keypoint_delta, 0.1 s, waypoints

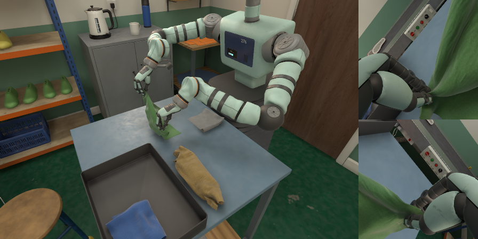R -165 440 778, -6 100 -5, -78 -7 -63, 0, tips 12 30 105, 18 39 105, 4 40 106. L -71 514 629, -15 99 -7, 89 17 43, 0, tips 14 -33 105, 18 -44 106, 5 -41 104. Base. Camera 576, -1 60 80, 100 1 0

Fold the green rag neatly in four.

R478522488493501495486497490t504529486i497483491m501491494 L492510495498501499498501499t502472486i498520490m499507497 B500499500
